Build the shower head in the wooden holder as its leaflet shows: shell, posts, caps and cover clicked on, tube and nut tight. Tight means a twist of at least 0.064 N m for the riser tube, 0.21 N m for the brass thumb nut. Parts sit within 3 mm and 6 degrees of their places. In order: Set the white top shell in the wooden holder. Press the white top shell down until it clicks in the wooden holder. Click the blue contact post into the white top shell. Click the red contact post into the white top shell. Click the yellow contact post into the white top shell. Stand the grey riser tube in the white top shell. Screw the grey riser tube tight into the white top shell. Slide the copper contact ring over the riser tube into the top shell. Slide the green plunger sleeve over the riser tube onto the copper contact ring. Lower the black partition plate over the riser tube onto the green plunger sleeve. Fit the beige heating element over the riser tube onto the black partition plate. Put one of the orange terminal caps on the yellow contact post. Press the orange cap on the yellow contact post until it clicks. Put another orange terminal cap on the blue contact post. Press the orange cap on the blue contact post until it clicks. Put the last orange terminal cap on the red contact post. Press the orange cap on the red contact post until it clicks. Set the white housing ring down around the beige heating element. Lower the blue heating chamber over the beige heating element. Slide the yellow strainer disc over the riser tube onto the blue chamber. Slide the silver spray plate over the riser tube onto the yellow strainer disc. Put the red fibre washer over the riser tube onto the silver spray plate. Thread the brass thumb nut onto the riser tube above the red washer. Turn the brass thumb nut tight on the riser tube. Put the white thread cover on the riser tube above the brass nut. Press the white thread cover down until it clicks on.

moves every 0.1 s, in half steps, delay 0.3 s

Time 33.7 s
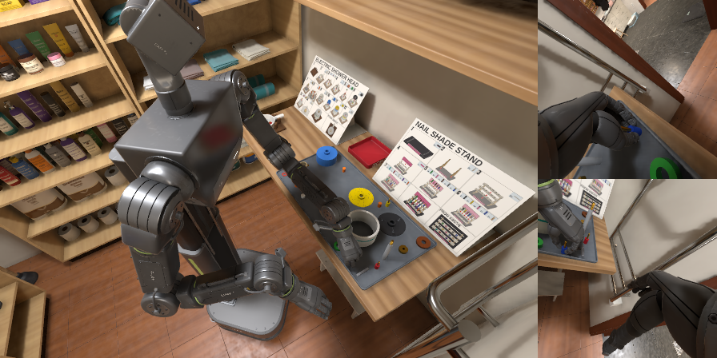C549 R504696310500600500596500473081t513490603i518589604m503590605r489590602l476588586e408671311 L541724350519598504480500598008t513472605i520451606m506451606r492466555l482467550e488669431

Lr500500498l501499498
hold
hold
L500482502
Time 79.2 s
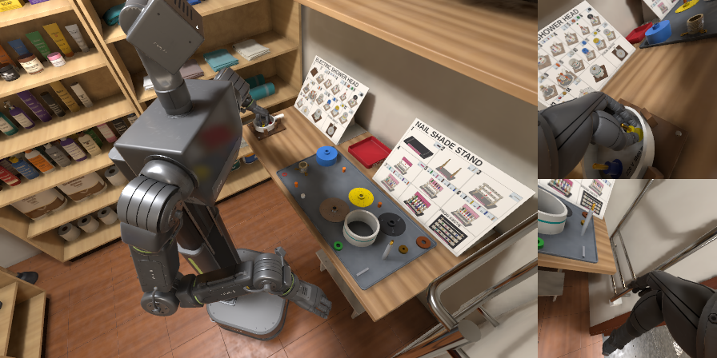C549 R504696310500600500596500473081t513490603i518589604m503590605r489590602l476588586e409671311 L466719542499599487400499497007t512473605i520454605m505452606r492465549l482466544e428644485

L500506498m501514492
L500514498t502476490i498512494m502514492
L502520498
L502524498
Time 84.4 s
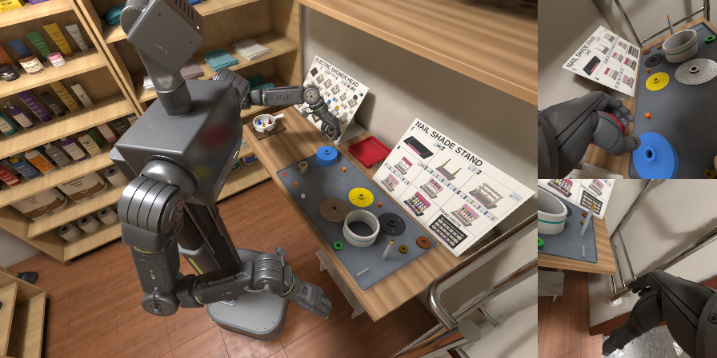C549 R504696310500600500596500473081t513490603i518589604m503590605r489590602l476588586e409671311 L543690469495600495414498551024t512479604i520443605m506442605r492466556l482467550e453644492

L565486332501528496500
L558488329501528494500
L552488328501530494500
L544492325501530494500
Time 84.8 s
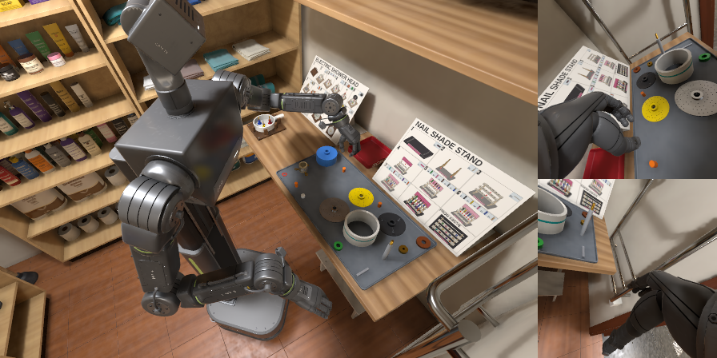C549 R504696310500600500596500473081t513490603i518589604m503590605r489590602l476588586e409671311 L557688443495600496424498565024t512479604i520443605m506442605r492466556l482467550e474647488

L538492324501528496500
L533496321501528496500e582522369
L527498322501528494500
L521502321501528494500
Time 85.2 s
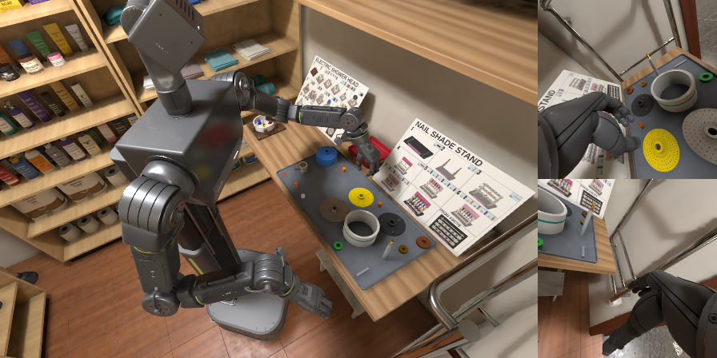C549 R504696310500600500596500473081t513490603i518589604m503590605r489590602l476588586e409671311 L566687415496600498435499576024t512479604i520443605m506442605r492466556l482467550e491653472

L515506320501526494500
L509512329501524496500
L505518345501522496500
L500524374501518496500
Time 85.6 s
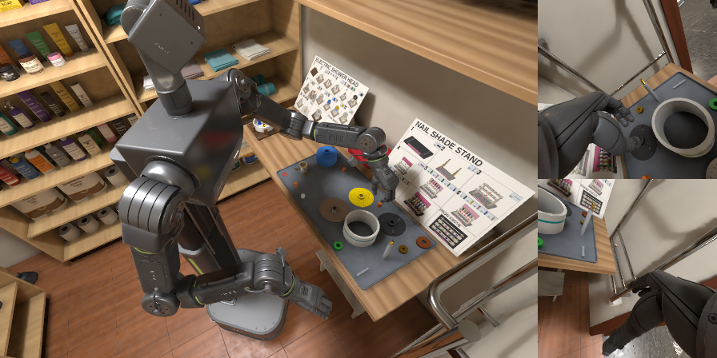C549 R504696310500600500596500473081t513490603i518589604m503590605r489590602l476588586e408671311 L571687385498600499448500586024t512479604i520443605m506442605r492466556l482467550e504656451

L498528411501514496500e521478430
L498526447e516482462
L500516476
hold
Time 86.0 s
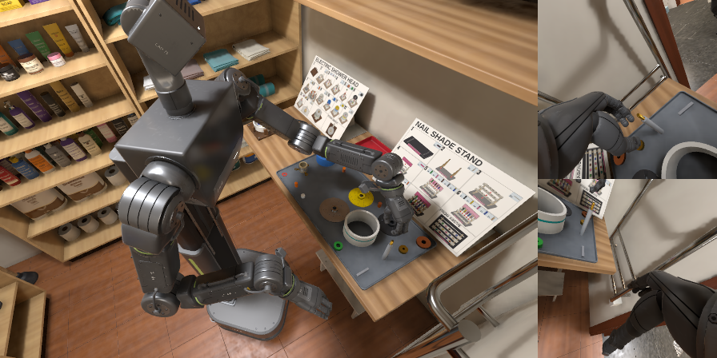C549 R504696310500600500596500473081t513490603i518589604m503590605r489590602l476588586e408671311 L573691356499600500461500592024t512479604i520443605m506442605r492466556l482467550e512652427

hold
L498500502
hold
hold
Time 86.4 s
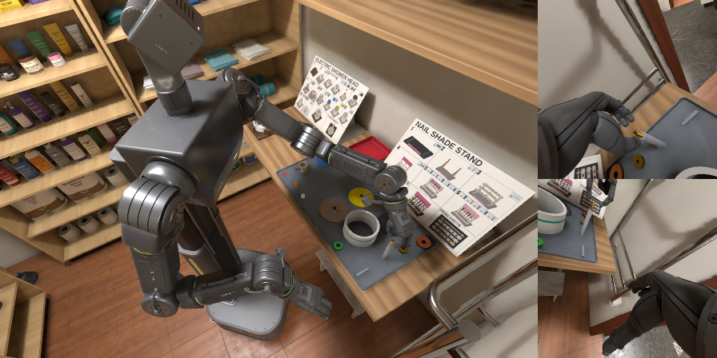C549 R504696310500600500596500473081t513490603i518589604m503590605r489590602l476588586e408671311 L573693352500600500463500593024t512479604i520443605m506442605r492466556l482467550e513651425

hold
hold
hold
L497498506
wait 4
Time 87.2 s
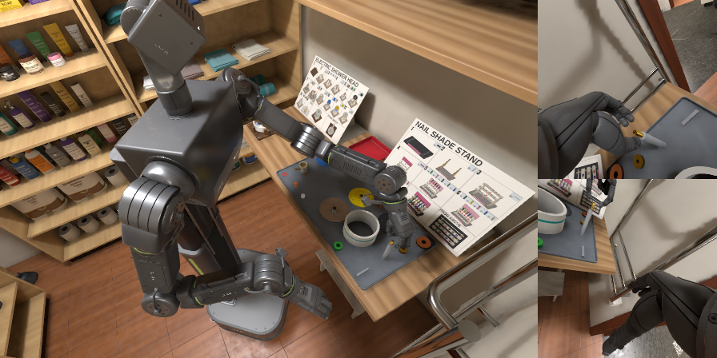C549 R504696310500600500596500473081t513490603i518589604m503590605r489590602l476588586e408671311 L573694352500600500463500593024t512479604i520443605m506442605r492466556l482467550e513651426

L498518502
L498534502
L496548501
L496550501
L496542501
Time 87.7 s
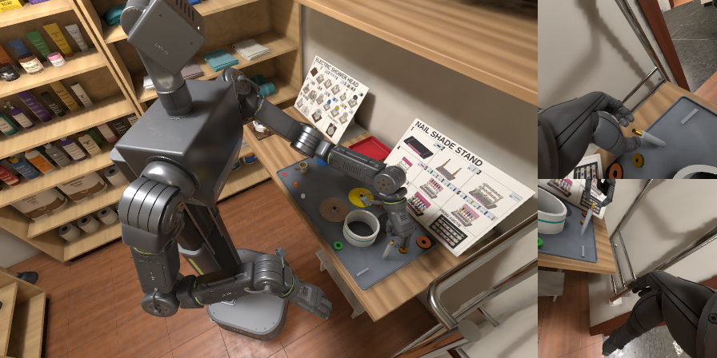C549 R504696310500600500596500473081t513490603i518589604m503590605r489590602l476588586e408671311 L573695352500600500463500593024t512479604i520443605m506442605r492466556l482467550e513651426

L498532502
L498518502
hold
hold
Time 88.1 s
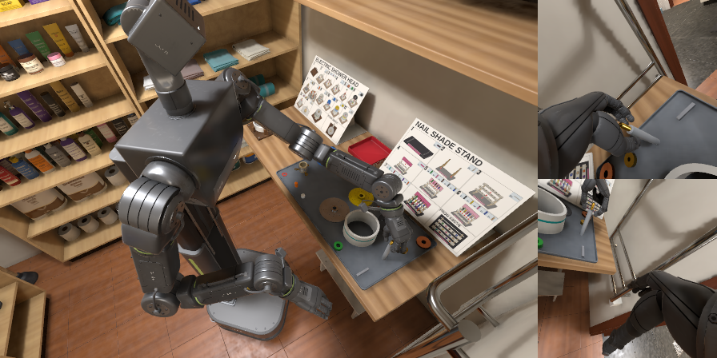C549 R504696310500600500596500473081t513490603i518589604m503590605r489590602l476588586e408671311 L573704352500600500463500593024t512479604i520443605m506442605r492466556l482467550e511653424

Lt500497500i500502500m500503500
Lt500495500i500504500m500506500
Lt500495500i500504500
Lt500496500i500505500m500506500
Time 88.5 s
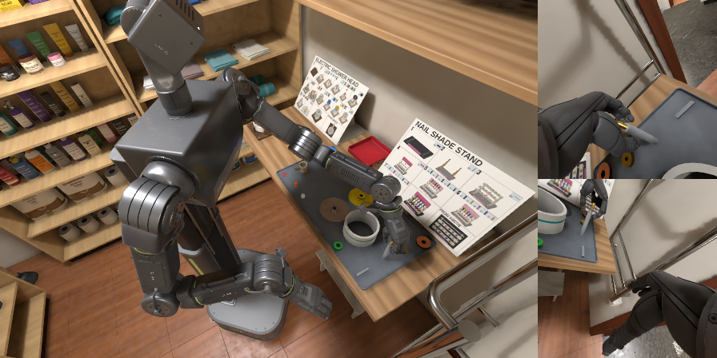C549 R504696310500600500596500473081t513490603i518589604m503590605r489590602l476588586e408671311 L573705352500600500463500593024t512479604i520443605m506442605r492466556l482467550e511653424

Lt500496500i500505500m500506500
Lt500496500i500505500m500506500
Lt500501500i500505500m500501499
Li500505500
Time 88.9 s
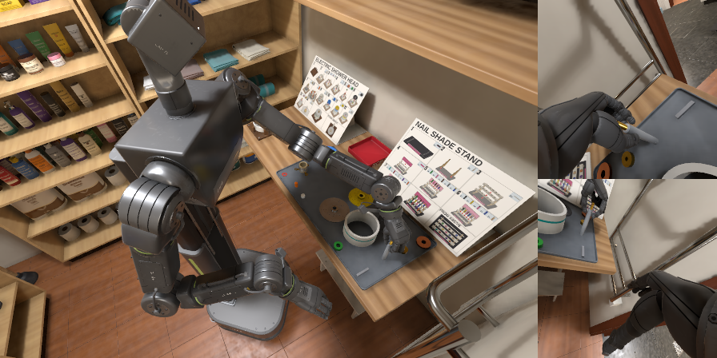C549 R504696310500600500596500473081t513490603i518589604m503590605r489590602l476588586e408671311 L573705352500600500463500593012t513474604i520448605m506449606r492466556l482467550e511653424

Li500505500
Lt500494499i500501499m500503499
Lt501491498m500504499r500500498l500500498
Lt501492498
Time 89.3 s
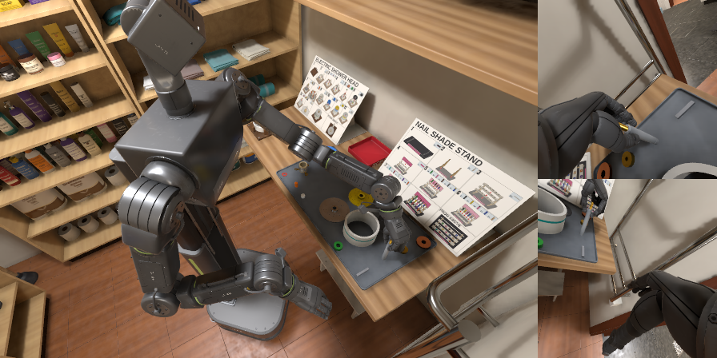C549 R504696310500600500596500473081t513490603i518589604m503590605r489590602l476588586e408671311 L573705352500600500463500593010t512475605i520453606m506451605r492466556l482467550e511653424

Li499502499r500500497
Lt500495499l501500498
Lr500500498
hold
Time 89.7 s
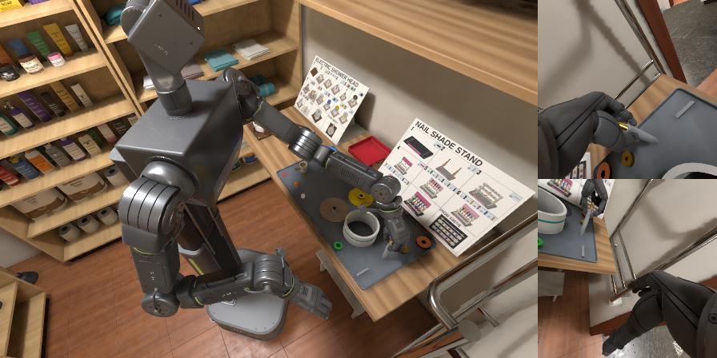C549 R504696310500600500596500473081t513490603i518589604m503590605r489590602l476588586e408671311 L573705352500600500463500593008t513473604i520452605m506452605r492466554l482467549e511653424

hold
L498484500
L498468502
L498446510
L498430524
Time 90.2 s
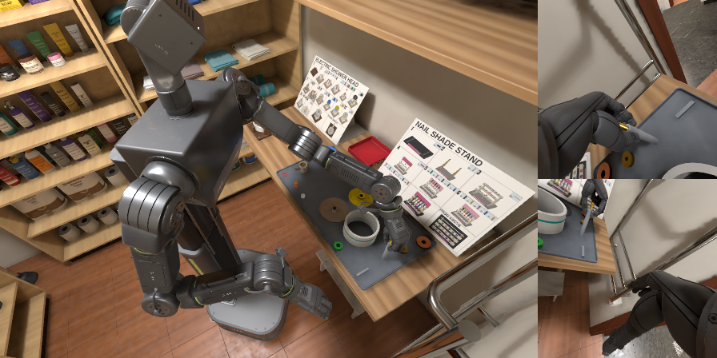C549 R504696310500600500596500473081t513490603i518589604m503590605r489590602l476588586e408671311 L573705352500600500463500593008t513473605i520453605m506452605r492466552l482467547e511653424

L498418552500498500500
L495412580500496500500
L493418606500494500500
L491428622500492500500e496482611
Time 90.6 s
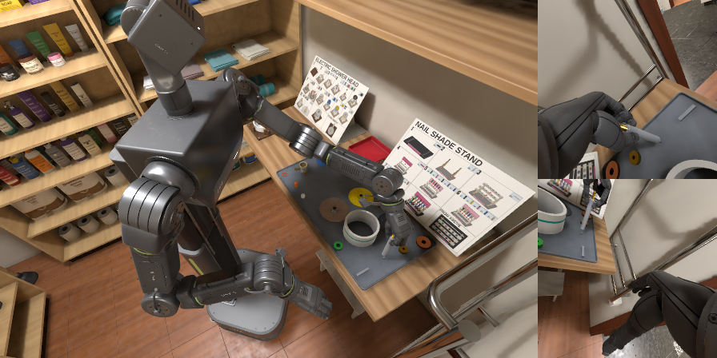C549 R504696310500600500596500473081t513490603i518589604m503590605r489590602l476588586e408671311 L573694355500600500463500593008t513473605i520453605m506452605r492466552l482467547e512652429

L489440630500490502500e492474622
L484452635500490502500e482472623
L480460637500488502500
L478466638502484502500
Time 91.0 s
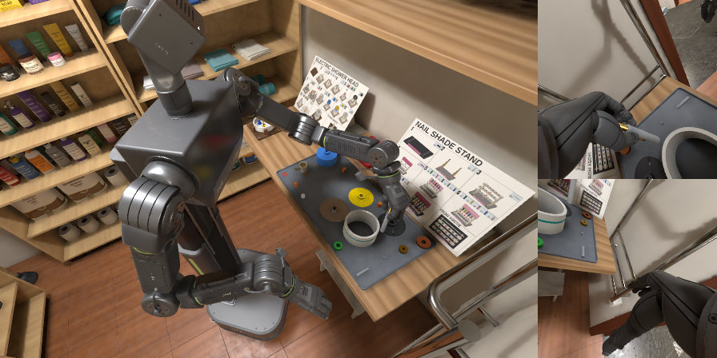C549 R504696310500600500596500473081t513490603i518589604m503590605r489590602l476588586e408670311 L572682374501600500458501591008t513473605i520453605m506452605r492466552l482467547e511650447

L474470640502482502500
L472474639502478502500
L470478639500478502500
L468480639500474502500
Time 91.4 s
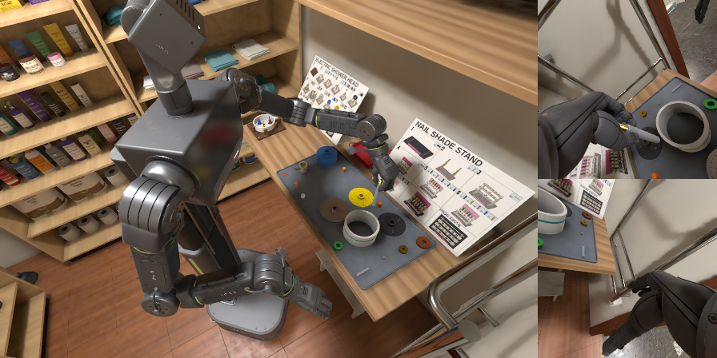C549 R504696310500600500596500473081t513490603i518589604m503590605r489590602l476588586e408671311 L569676397501600500451501587008t513473605i520453605m506452605r492466552l482467547e505646467

L461484640502472502500
L457486639502470502500
L454488636502466502500e410418591
L450490632502464500500e405424576
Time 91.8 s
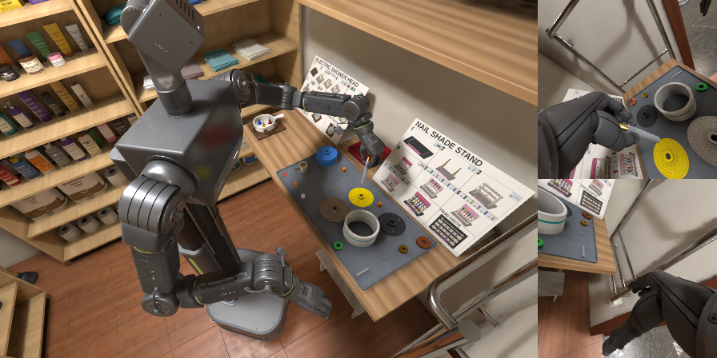C549 R504696310500600500596500473081t513490603i518589604m503590605r489590602l476588586e408671311 L564673417500600499440501580008t513473605i520453605m506452605r492466552l482467547e496641481

L447492627502462500500e394456554
L443494627502462500500e384496530
L441494630502458500500
L436496634502454502500
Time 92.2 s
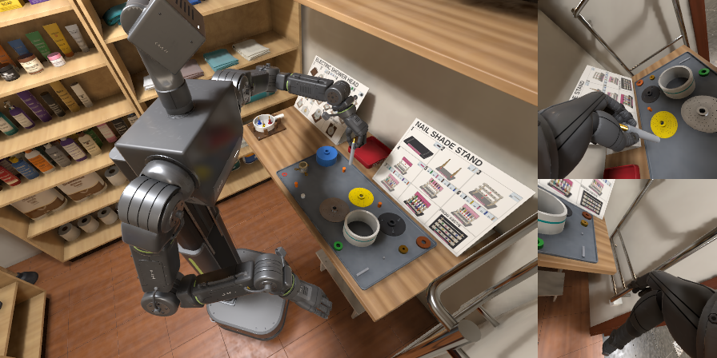C549 R504696310500600500596500473081t513490603i518589604m503590605r489590602l476588586e408670311 L557671440500600499426500567008t513473605i520453605m506452605r492466552l482467547e481629497

L432500631504452503500
L429502626504450503500i500501500m499504499r500499499l500499499
L428504620504450503500
L429506614504450503500
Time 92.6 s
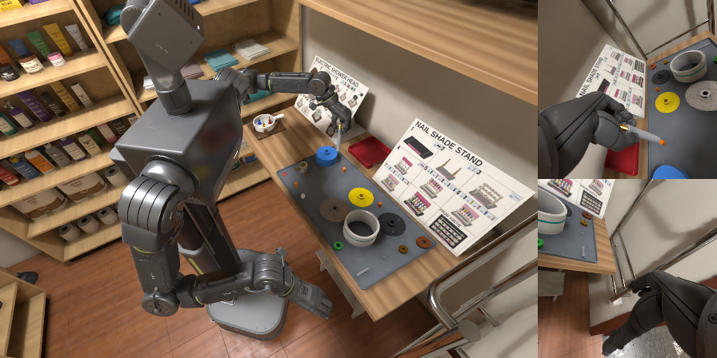C549 R504696310500600500596500473081t513490603i518589604m503590605r489590602l476588586e409671311 L548670461500600498412501548008t513473605i520453605m506452605r492466552l482467547e461631500

L428508608502450502500
L429508602502450502500
L428508598502448502500
L427508592502448502500
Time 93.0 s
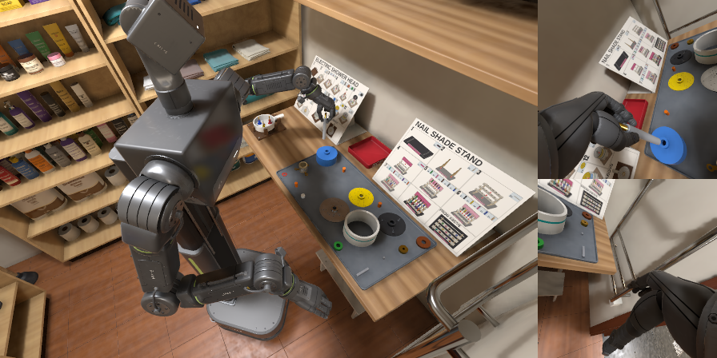C549 R504696310500600500596500473081t513490603i518589604m503590605r489590602l476588586e409671311 L536671481500600499402500521008t513473605i520452606m505452606r492465551l482466546e443636495

L427510588502448500500
L427510586502450500500
L428512584502450502500
L428512580502450502500
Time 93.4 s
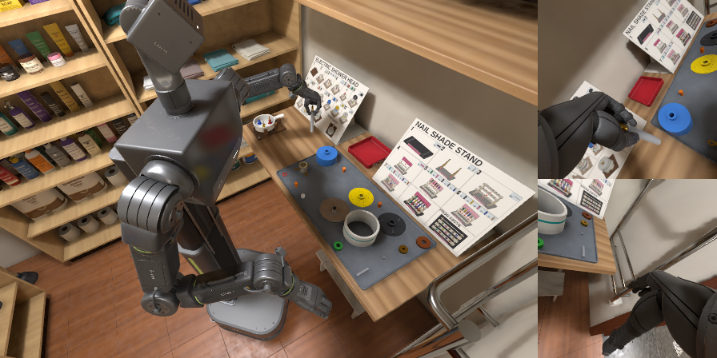C549 R504696310500600500596500473081t513490603i518589604m503590605r489590602l476588586e409671311 L525672497499600499400499492008t513473605i520452606m505452606r492465551l482466546e430639490

L427514575502450502500
L427514573502450500500e465506468
L428514571500448500500e468506471
L426516569500448500500
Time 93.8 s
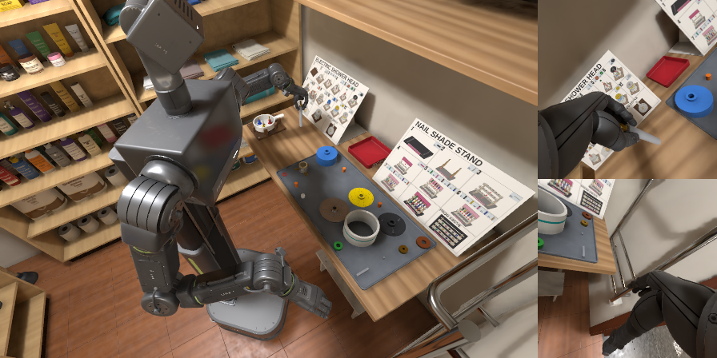C549 R504696310500600500596500473081t513490603i518589604m503590605r489590602l476588586e409671311 L512675512499600499408499461008t513473605i520452606m505452606r492465551l482466546e420641482

L426516567500450502500
L427518563500450502500
L427518561502450502500
L428520559502450502500
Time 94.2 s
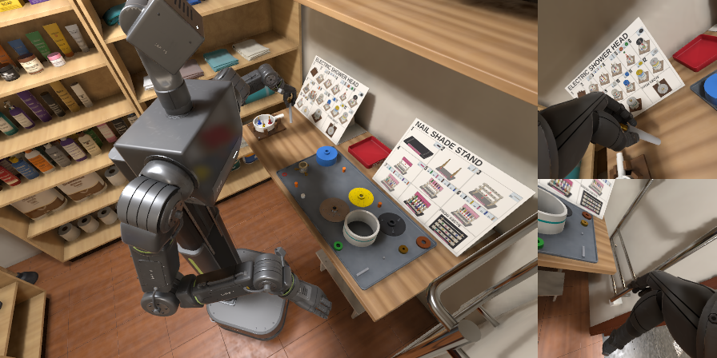C549 R504696310500600500596500473081t513490603i518589604m503590605r489590602l476588586e409671311 L500677524500600498423499437008t513473605i520452606m505452606r492465551l482466546e415642477

L428522559502448500500
L428524557500448500500
L428526555500450500500
L427528553500450502500
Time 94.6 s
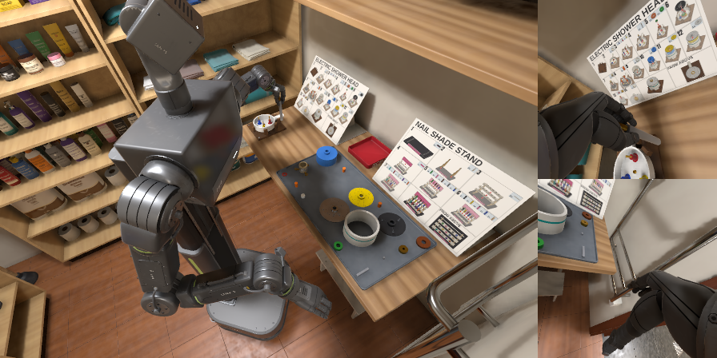C549 R504696310500600500596500473081t513490603i518589604m503590605r489590602l476588586e409671311 L490680533500600498441498420008t513473605i520452606m505452606r492465551l482466546e414644474

L427534551500450502500
L429538549502450502500
L436546542502456502500
L448550534502462500500
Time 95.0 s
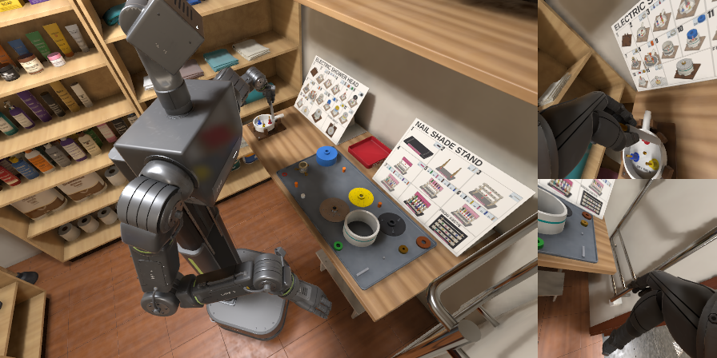C549 R504696310500600500596500473081t513490603i518589604m503590605r489590602l476588586e409671311 L478684542501600497466498406008t513473605i520452606m505452606r492465551l482466546e414647471

L462544522500474500500
L478536511
hold
L496510499
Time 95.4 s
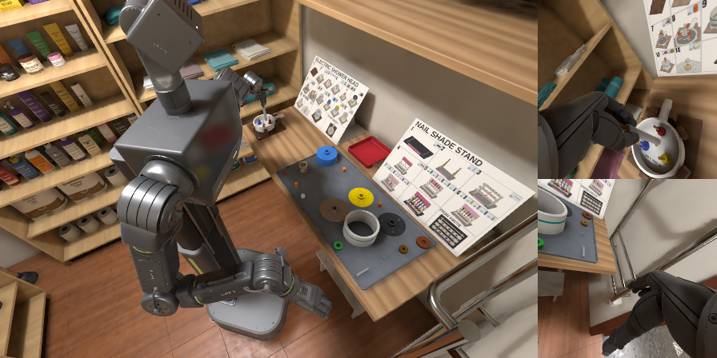C549 R504696310500600500596500473081t513490603i518589604m503590605r489590602l476588586e409671311 L468692550501600498490498401008t513473605i520452606m505452606r492465551l482466546e416650470

L498502498502498502500
hold
hold
L500500498500500500500
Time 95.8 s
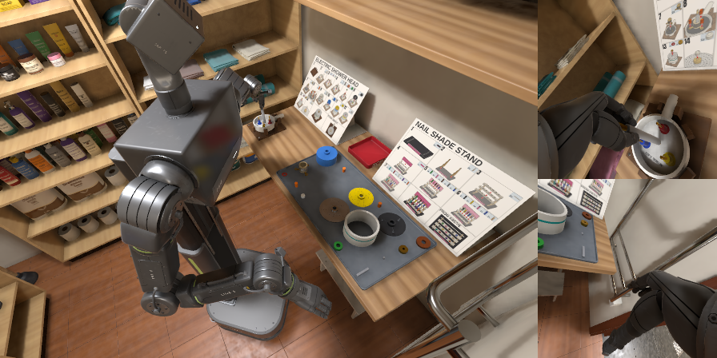C549 R504696310500600500596500473081t513490603i518589604m503590605r489590602l476588586e409671311 L467695551501600498494498400008t513473605i520452606m505452606r492465551l482466546e418652469

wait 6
L501498496
hold
hold
Lt499495499i499503499
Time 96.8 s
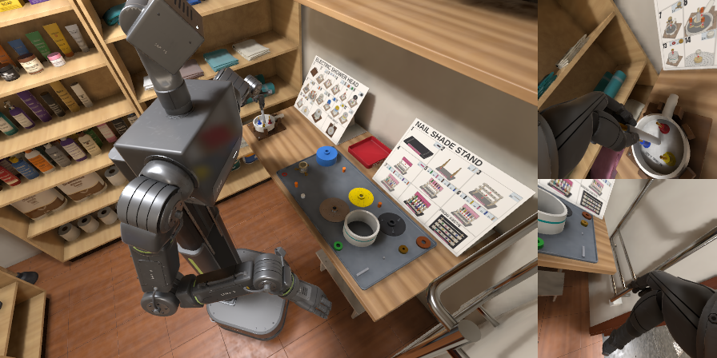C549 R504696310500600500596500473081t513490603i518589604m503590605r489590602l476588586e409671311 L467695550500600498494498400008t513473605i520452606m505452606r492465551l482466546e418652469

hold
hold
L501500496503500505500
L503502496507500507500
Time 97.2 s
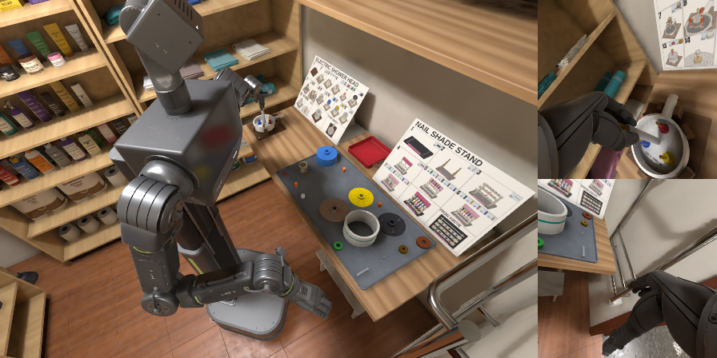C549 R504696310500600500596500473081t513490603i518589604m503590605r489590602l476588586e409671311 L467695550500600498494498400008t512473605i520453605m505452606r492465551l482466546e418652469

L505504497509500509500
L503508496
L502512498
L500514498
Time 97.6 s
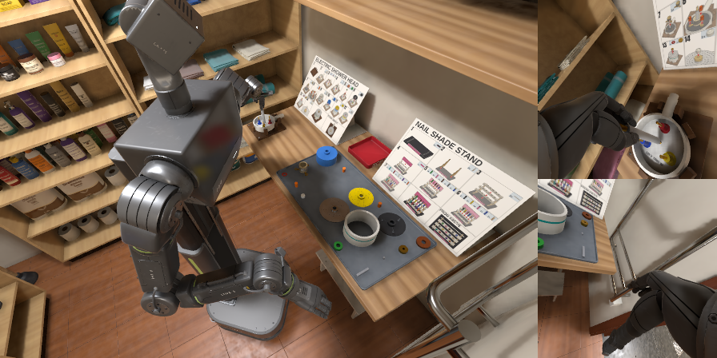C549 R504696310500600500596500473081t513490603i518589604m503590605r489590602l476588586e409671311 L467696550497600501494501400008t512473605i520453605m505452606r492465551l482466546e418653468

L500514498
L498514498
hold
L500504498
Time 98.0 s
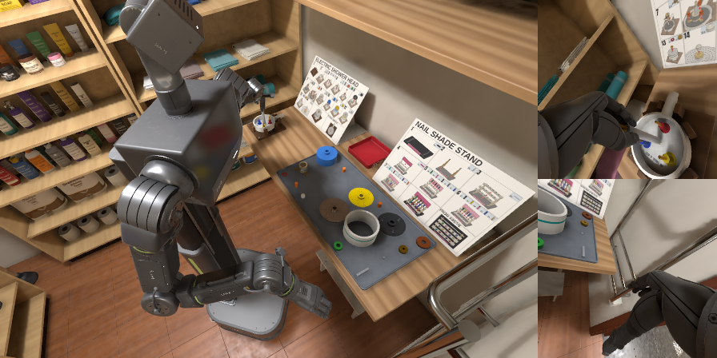C549 R504696310500600500596500473081t513490603i518589604m503590605r489590602l476588586e409671311 L467698550496600502494502400008t512473605i520453605m505452606r492465551l482466546e419654468

Lm500504498
hold
Lt500496499
Li500502499
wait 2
Le505506495
L500500498e519522485
Le534536475
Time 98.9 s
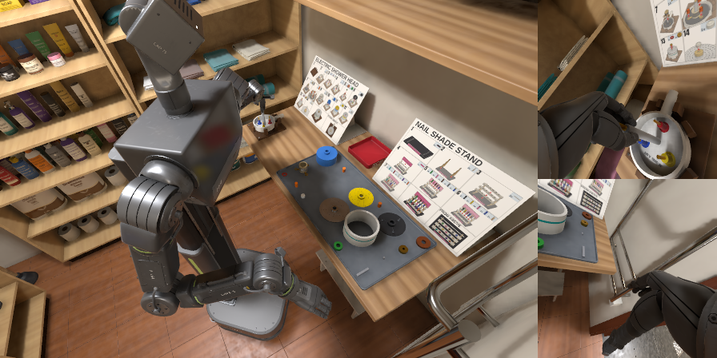C549 R504696310500600500596500473081t513490603i518589604m503590605r489590602l476588586e409671311 L467699550496600502494502400008t512473605i520453605m505452606r492465551l482466546e419654467

Le541540472
hold
hold
hold
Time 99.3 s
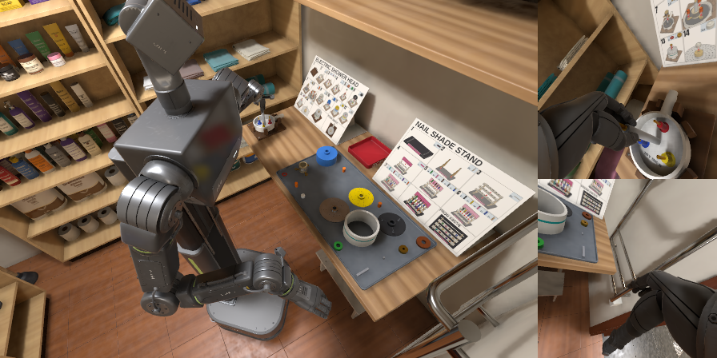C549 R504696310500600500596500473081t513490603i518589604m503590605r489590602l476588586e409671311 L467699550496600502494502400008t512473605i520453605m505452606r492465551l482466546e422657466

hold
hold
L499500496499500496500t501492497i499504499m500506497
L499500496497506491500t502488496i499505498m500508496r500499498l500500499
L499500496495538491500i499506498l500500498
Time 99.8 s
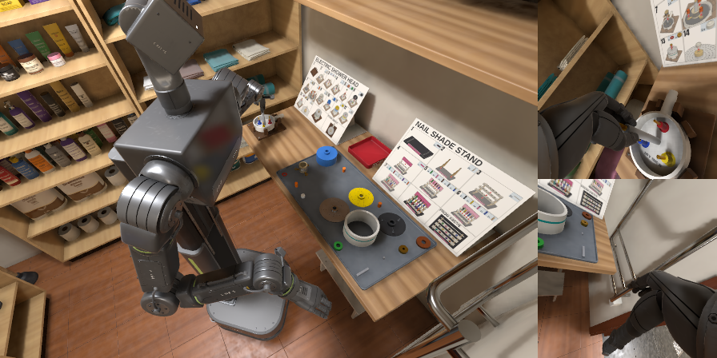C549 R504696310500600500596500473081t513490603i518589604m503590605r489590602l476588586e409671311 L467699550496600502494502400008t512473605i520453605m505452606r492465551l482466546e425660463

L499500496497574495500
L499500496498602498500t501490497m499508496r500499498l500499498
L499500496500612498500e442426545
L498500498500616498500
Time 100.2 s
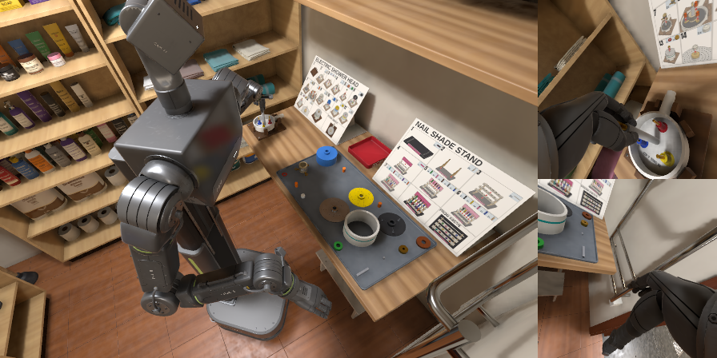C549 R504696310500600500596500473081t513490603i518589604m503590605r489590602l476588586e409671311 L467699550499600500483500401007t513472604i520453605m506452605r492464549l482466545e421657464

L498500498500616498500e493444558
L498498498500616498500
L500498498500618498500
L500498498500618498500
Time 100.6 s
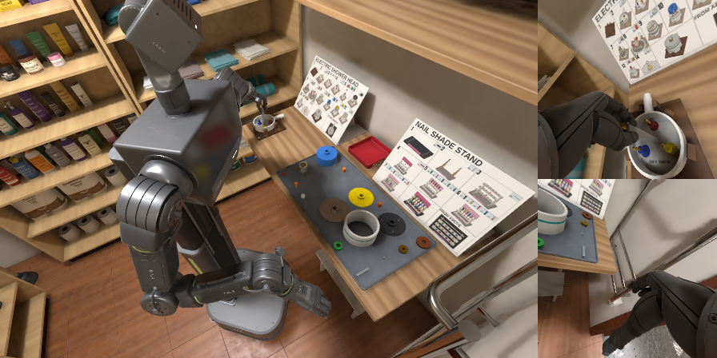C549 R503696310500600500596500473081t513490603i518589604m503590605r489590602l476588586e409671311 L467700550499600500433499426006t513471604i520453605m505451605r492464548l482465543e414648470

L500498498500612498500
L502498498500580498500
L502498498500544498500
hold
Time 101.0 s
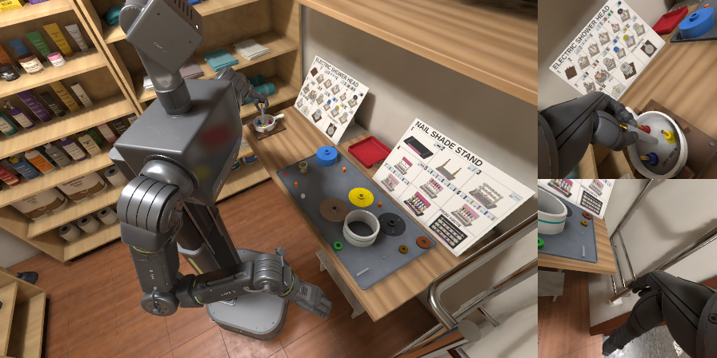C549 R504696310500600500596500473081t513490603i518589604m503590605r489590602l476588586e409670311 L467700550499600500401499484006t513471604i520454605m505452605r492464548l482465543e419641481

hold
Lt498491497i499504499
Lt498493498i499503499m500506497
L500498498500502500500t499496499i499502499m500503499
